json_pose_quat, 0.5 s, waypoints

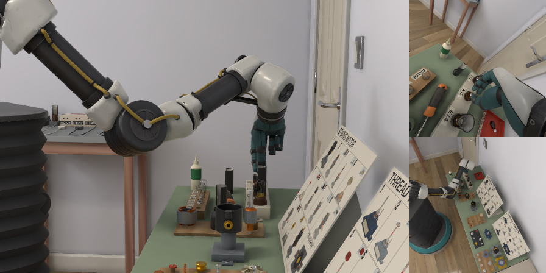R 592 -295 79, 0 0 -100, 68 73 0, 8, tips 15 35 124, 24 59 126, 6 58 126, -10 43 56, -22 41 51. Base. Camera -418 -1202 357, 67 73 -15, 74 -68 1
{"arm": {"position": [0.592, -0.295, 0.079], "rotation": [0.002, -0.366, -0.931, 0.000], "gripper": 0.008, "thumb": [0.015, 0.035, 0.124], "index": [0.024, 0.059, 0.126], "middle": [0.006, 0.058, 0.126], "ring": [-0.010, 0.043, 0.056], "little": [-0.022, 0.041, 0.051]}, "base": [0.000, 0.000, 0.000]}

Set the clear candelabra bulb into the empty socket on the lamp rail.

{"arm": {"position": [0.592, -0.295, 0.072], "rotation": [0.002, -0.394, -0.919, 0.000], "gripper": 0.000, "thumb": [0.015, 0.052, 0.118], "index": [0.022, 0.049, 0.123], "middle": [0.006, 0.050, 0.121], "little": [-0.021, 0.041, 0.051]}}
